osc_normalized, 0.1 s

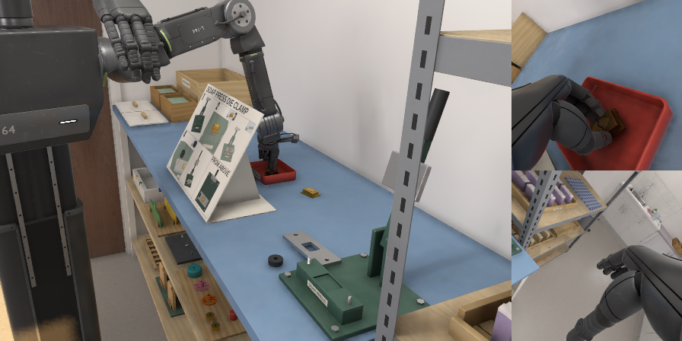R 469 74 433, 0 0 -100, 100 0 0, 81, tips 13 -10 103, 18 89 104, 3 90 105, -11 90 102, -24 88 86. L 57 657 22, 0 1 -100, 76 -65 0, 18, tips 10 -22 104, 18 -53 105, 3 -53 106, -8 -36 48, -18 -35 43. Base. Camera 1084 -178 532, -75 56 -36, 60 80 1

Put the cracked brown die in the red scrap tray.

[0.000, 0.000, 0.000, 0.000, 0.000, 0.000, -1.00, 0.000, 0.000, 0.000, 0.000, 0.000, 0.000, 0.000, 0.000, 0.000, 0.000, 0.000, 0.000, 0.000, 0.000, 0.000, 0.000, 0.000, 0.000, -0.001, 0.001, -0.007, 0.92, -0.008, 0.063, 0.031, 0.003, -0.034, 0.015, 0.001, -0.033, 0.019, 0.000, 0.000, 0.000, 0.000, 0.000, 0.000, 0.000, 0.000, 0.000]
